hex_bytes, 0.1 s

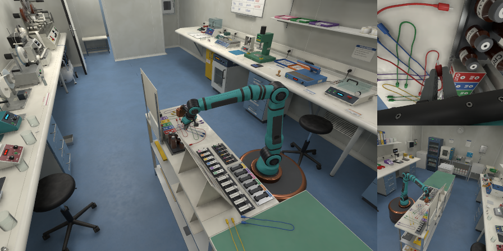R -24 875 1181, -24 94 25, -71 0 -70, 10. Camera 981, 0 59 81, 100 1 0

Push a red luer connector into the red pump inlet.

7DF7F17ED75F7956D9FF1
